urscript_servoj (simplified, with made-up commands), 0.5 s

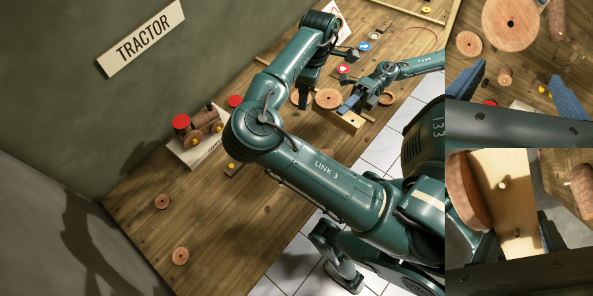R joints 24 53 -53 125 -44 30 5, 317 -12 140, 3 100 0, -1 0 -100, 47. L joints 114 19 -101 99 -68 84 -81, 410 23 209, -1 -1 -100, -39 92 -1, 88. Torso joints 347. Base. Camera 140 469 827, 45 -24 -86, -68 -72 -16
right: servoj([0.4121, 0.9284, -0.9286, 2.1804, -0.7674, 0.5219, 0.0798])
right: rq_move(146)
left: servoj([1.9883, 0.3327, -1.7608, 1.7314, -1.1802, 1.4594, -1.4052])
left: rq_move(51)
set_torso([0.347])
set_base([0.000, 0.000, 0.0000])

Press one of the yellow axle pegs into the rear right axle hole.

right: servoj([0.4121, 0.9286, -0.9279, 2.1816, -0.7671, 0.5217, 0.0787])
right: rq_move(169)
left: servoj([1.8973, 0.4956, -1.9087, 1.7274, -1.3118, 1.3513, -1.3504])
set_base([0.000, 0.000, -0.0001])
